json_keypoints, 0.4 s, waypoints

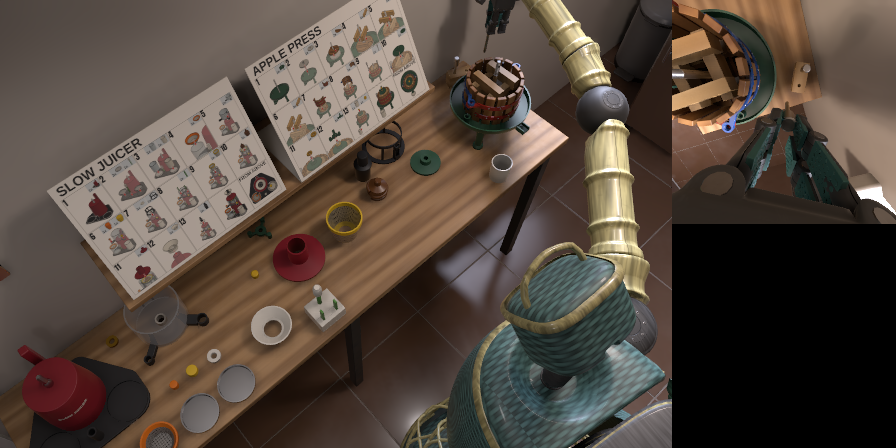R 943 -622 1018, 0 -1 -100, 90 -43 1, 17. Base. Camera -47 446 2323, 45 -22 -87, -52 -85 -5
{"arm": {"points": [942.3, -620.7, 1137.7, 926.3, -613.8, 1017.6, 959.4, -629.6, 1017.8]}, "base": [0.0, 0.0, 0.000]}

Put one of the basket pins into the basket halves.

{"arm": {"points": [874.3, -639.9, 1179.2, 865.1, -640.2, 1059.1, 885.1, -640.5, 1059.2]}}
